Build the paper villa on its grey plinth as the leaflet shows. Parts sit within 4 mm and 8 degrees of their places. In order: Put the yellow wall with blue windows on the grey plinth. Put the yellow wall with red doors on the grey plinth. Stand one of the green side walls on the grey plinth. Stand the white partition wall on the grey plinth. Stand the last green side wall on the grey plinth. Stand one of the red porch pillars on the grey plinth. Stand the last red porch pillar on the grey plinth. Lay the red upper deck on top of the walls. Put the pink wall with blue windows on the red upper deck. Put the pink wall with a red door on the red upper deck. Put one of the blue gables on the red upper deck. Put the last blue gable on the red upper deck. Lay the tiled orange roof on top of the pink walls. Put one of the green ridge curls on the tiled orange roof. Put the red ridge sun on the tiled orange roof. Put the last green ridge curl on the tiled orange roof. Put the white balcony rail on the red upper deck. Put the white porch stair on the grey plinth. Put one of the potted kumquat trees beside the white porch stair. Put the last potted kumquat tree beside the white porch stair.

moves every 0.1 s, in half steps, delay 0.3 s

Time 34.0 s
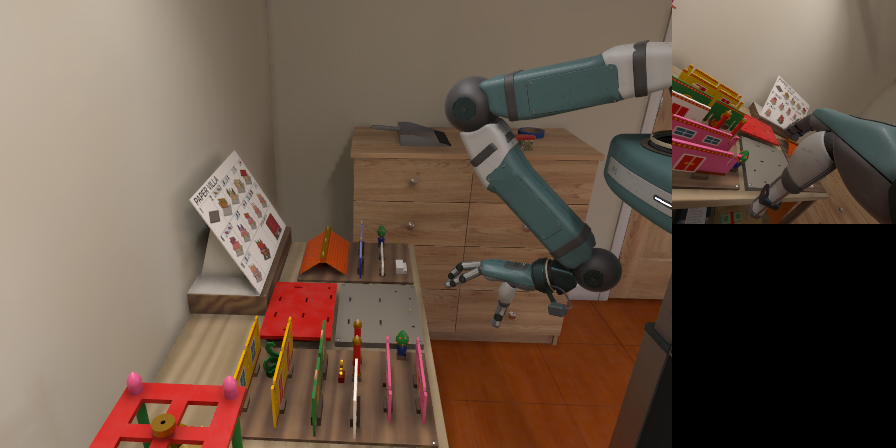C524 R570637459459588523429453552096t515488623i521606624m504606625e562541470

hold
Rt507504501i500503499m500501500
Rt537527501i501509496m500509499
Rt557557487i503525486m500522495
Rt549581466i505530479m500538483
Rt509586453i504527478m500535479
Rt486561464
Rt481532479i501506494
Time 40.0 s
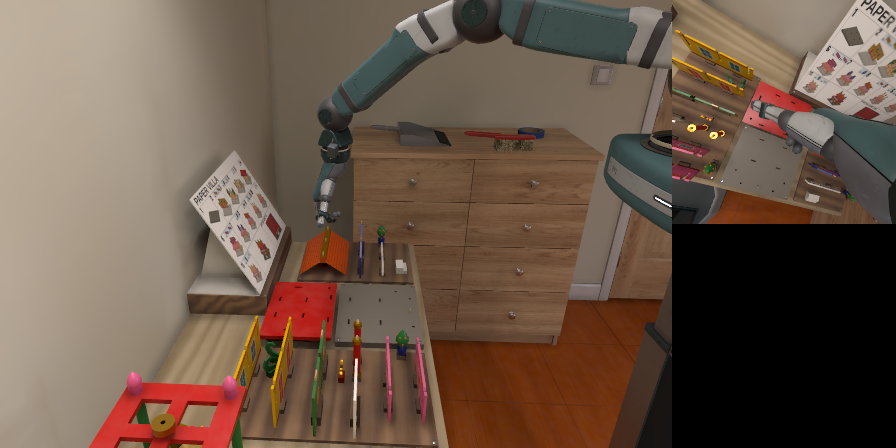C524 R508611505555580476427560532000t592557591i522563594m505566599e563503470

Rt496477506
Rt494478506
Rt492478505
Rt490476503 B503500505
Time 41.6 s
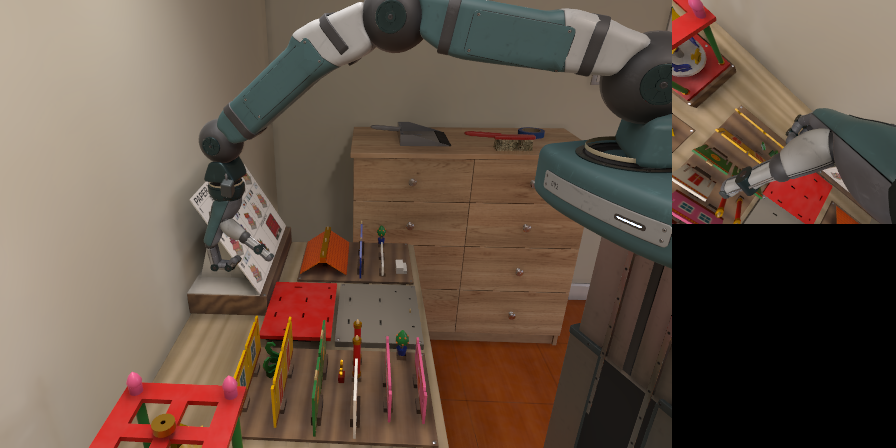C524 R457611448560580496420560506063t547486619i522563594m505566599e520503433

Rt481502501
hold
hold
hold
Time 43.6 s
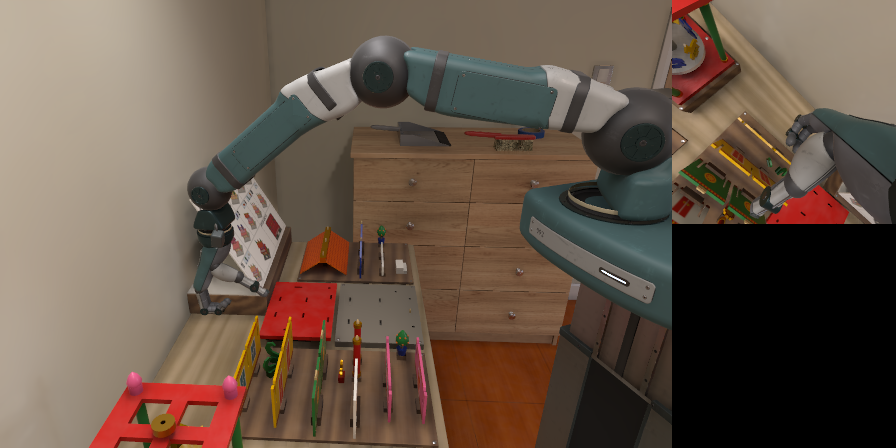C524 R456632446560580497420560505061t515488623i522563594m505566599e519525433

R500532500e500532500
R500532500e500532500
R502532500e500532500
R502534500e502534500
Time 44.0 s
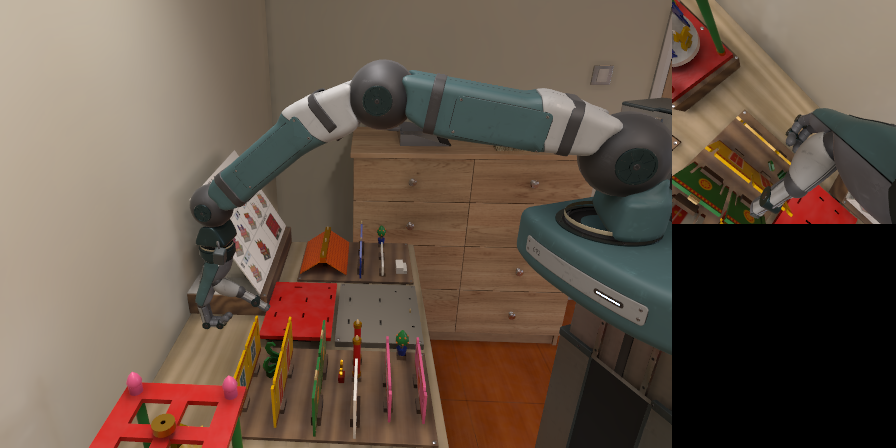C524 R455640446560580497420560505061t515488623i522563594m505566599e519532433

R500528500e502532500
R498516500e502522500
hold
hold
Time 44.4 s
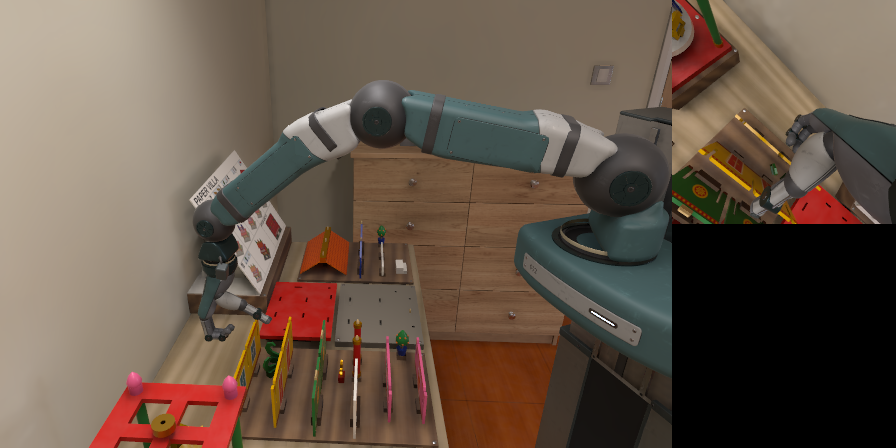C524 R456647446560580497420560505061t515488623i522563594m505566599e519539433

hold
hold
hold
Rt500514502
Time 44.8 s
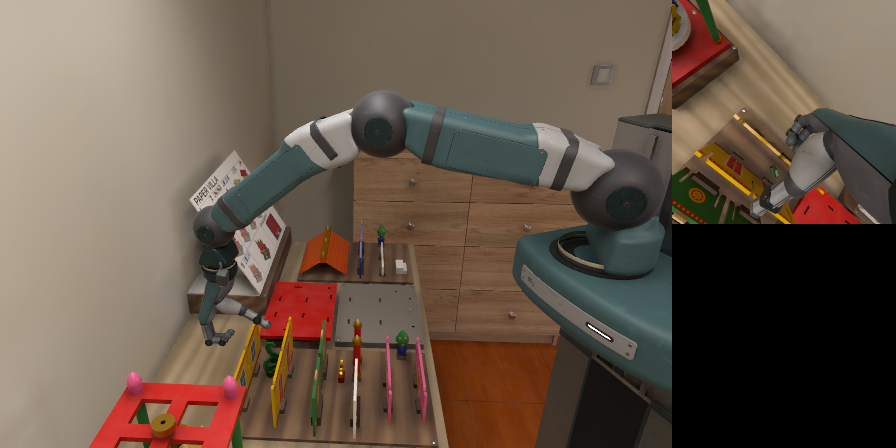C524 R456648446560580497420560505061t515488623i522563594m505566599e519540433

Rt499522503
Rt498531504
Rt498529502
Rt500521500
Rt500512500
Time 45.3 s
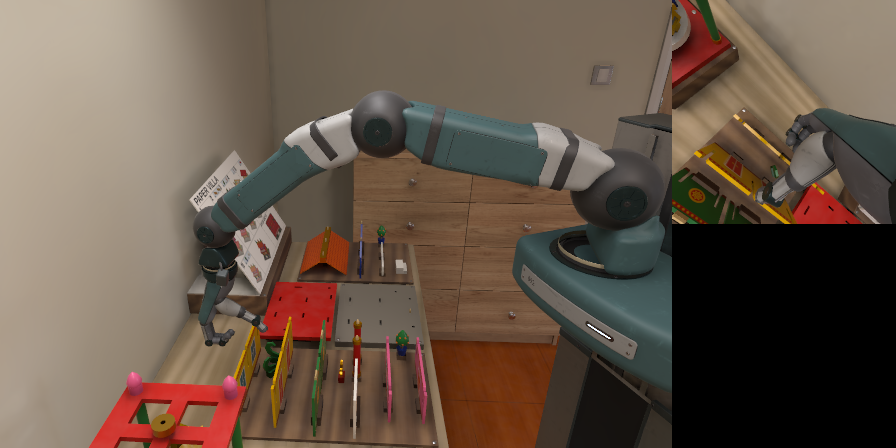C524 R455648446560580497420560505035t513514627i522563594m505566599e519540433

Rt501508499
Rt501508498
Rt502507498
Rt501506498
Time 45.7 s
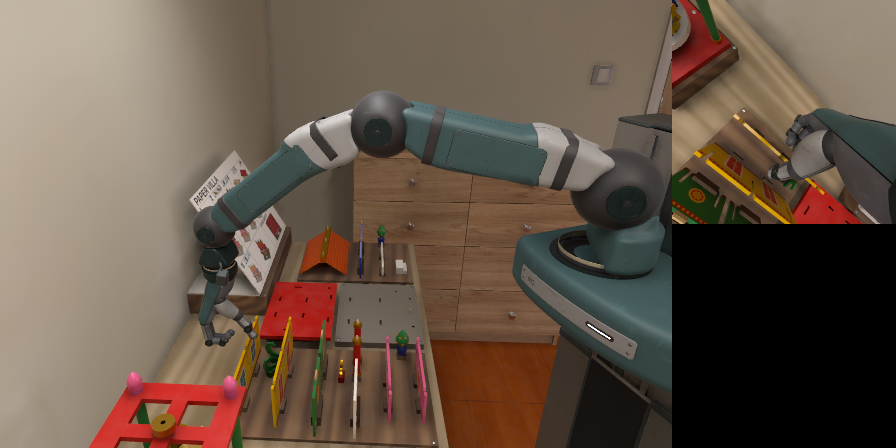C524 R455648446560580497420560505019t513530627i522563594m505566599e519541433

Rt501503499
hold
R502502498
R510506494
R516514492
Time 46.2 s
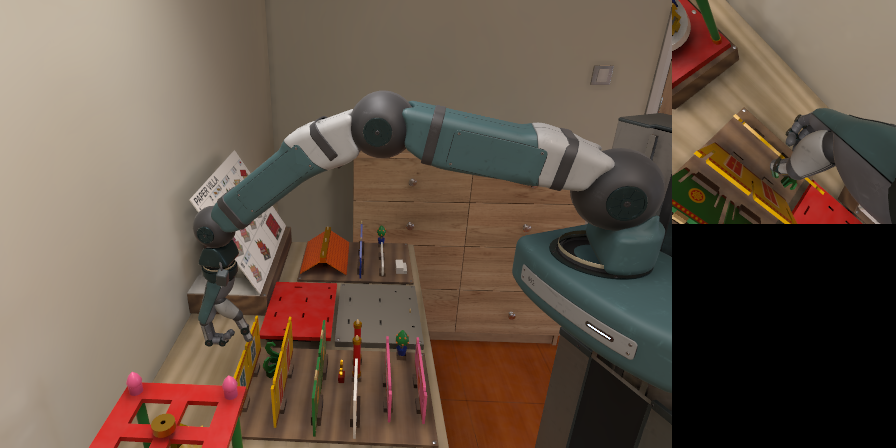C524 R455648446560580497420560505011t515539624i522563594m505566599e519541433

R514526494
R506536498
R502546500
R500550500
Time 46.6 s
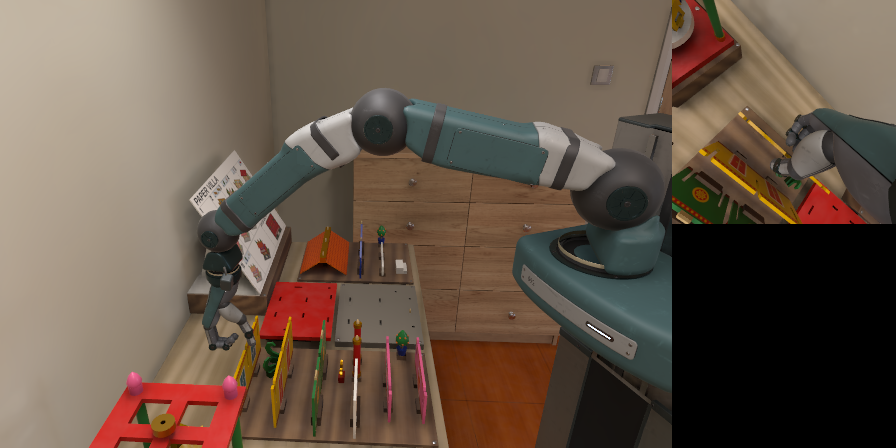C524 R458651445560580497420560505010t515539624i522563594m505566599e519540433

R500548500
R500544500
R502528500500496500500
R504512500500494500500
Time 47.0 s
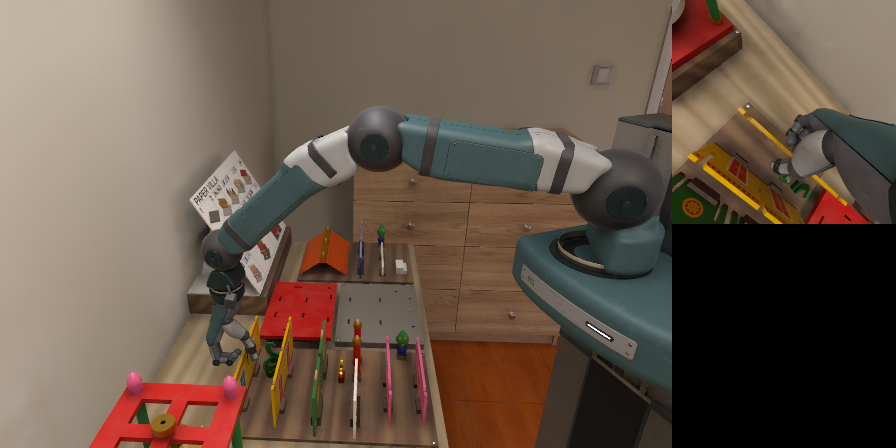C524 R458663445560580497420560505010t515539624i522563594m505566599e518548433

R506504500500494500500
R506500500500494500500
Rt500501500
hold
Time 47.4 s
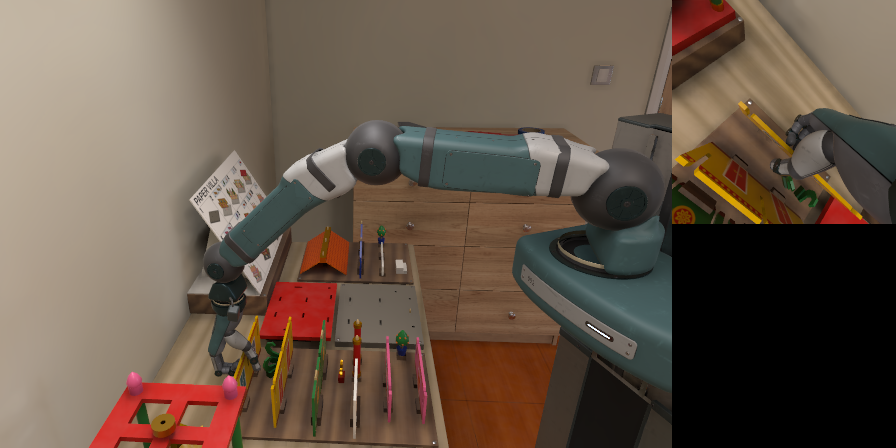C524 R459666445561580498420561502010t515539624i522563594m505566599e518551433

hold
Rt504518492
hold
Rt503515493
Rt502510494
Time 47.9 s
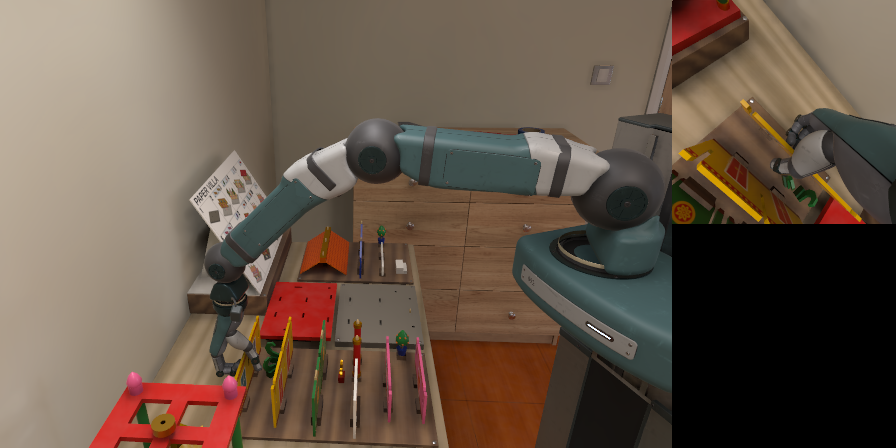C524 R459665445561580499420561500000t517549621i522563594m505566599e518551433

Rt501509494
Rt501509495
Rt501509495
hold
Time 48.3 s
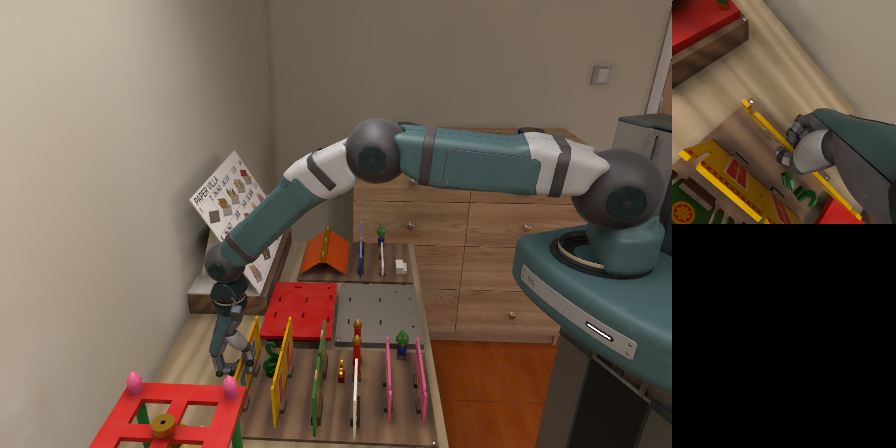C524 R459665445560580499420560501000t519557616i522564594m505567599e518551433

Rt501508495
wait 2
R502492500
R502478500
R500462500
R500450500
R500436500
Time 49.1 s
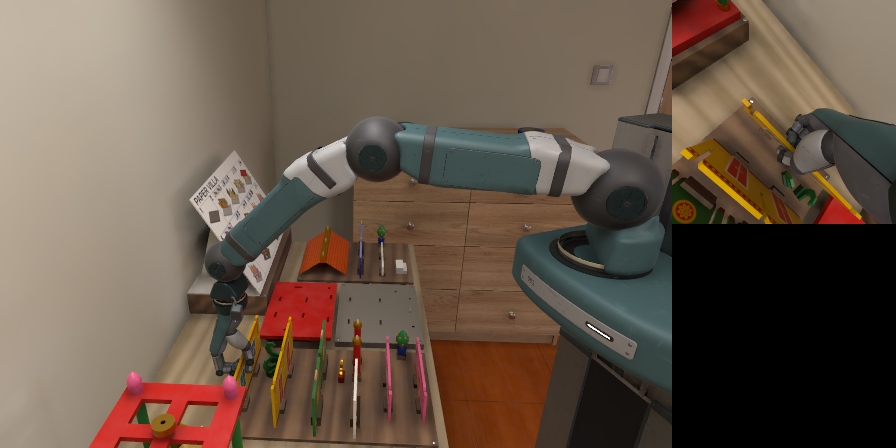C524 R459662445560580499420560501000t519557616i522564594m505567599e518548433

R500428502
R506428514500498500500
R516436532
R529446554
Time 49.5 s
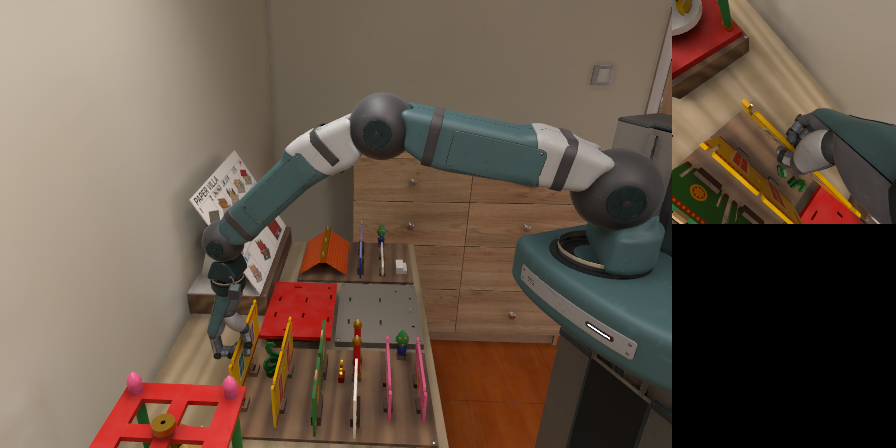C524 R460648446560580500420560500000t519557616i522564594m505567599e520538433

R541456571
R549466581
R553474583
R555482583
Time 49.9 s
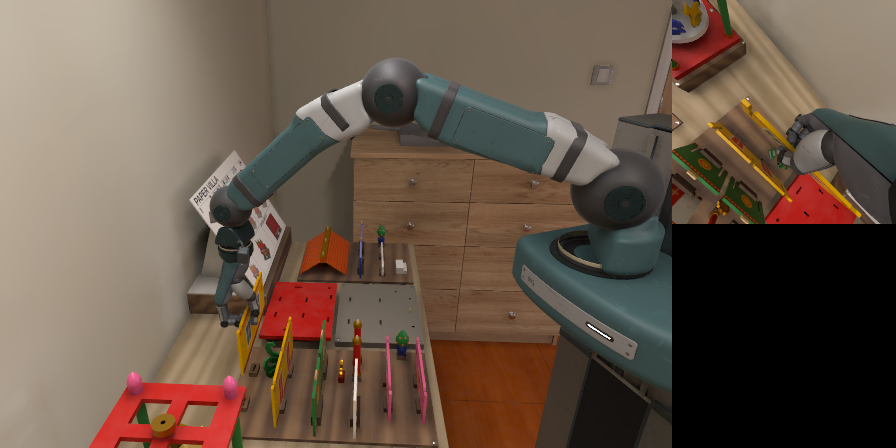C524 R465638456560580500420560500000t519557616i522564594m505567599e525527438

R557490583
R561496583
R563500583
R565506579
